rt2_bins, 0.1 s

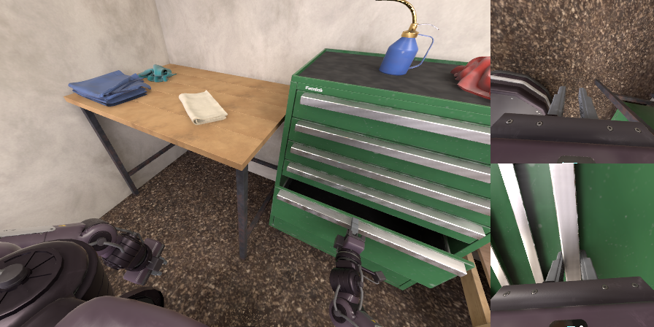R 630 -120 542, 100 0 0, 0 0 -100, 24. L 206 404 481, 19 0 -98, 96 20 19, 22. Base. Head 29 41. Camera 129 42 1149, 66 36 -66, 48 -88 0

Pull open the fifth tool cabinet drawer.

0 119 128 128 128 128 128 255 128 128 128 128 128 128 204 128 128 128 128 128
